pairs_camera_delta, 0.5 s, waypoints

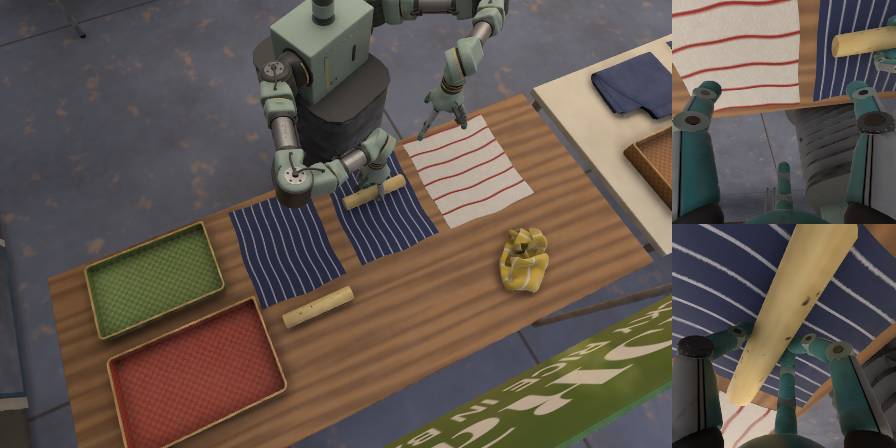R 122 -127 1303, 0 40 92, -39 -85 37, 28, tips 0 -46 147, 11 7 142, -2 7 145. L 313 -319 1191, -1 37 93, -68 68 -27, 142, tips 0 82 147, 71 -41 147, -71 -41 147. Base. Camera 1203, 1 -37 -93

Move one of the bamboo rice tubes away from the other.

R: position x=-1 y=+2 z=+9 rotation rx=+0.3 ry=+0.5 rz=+1.3 grip=-15 thumb thumb_x=+0 thumb_y=+18 thumb_z=-3 index index_x=-5 index_y=-4 index_z=-3 middle middle_x=+4 middle_y=-17 middle_z=-8 | L: position x=+0 y=+0 z=+0 rotation rx=+0.0 ry=+0.0 rz=+0.0 | base forward=+0 left=+0 turn_left=+0.0
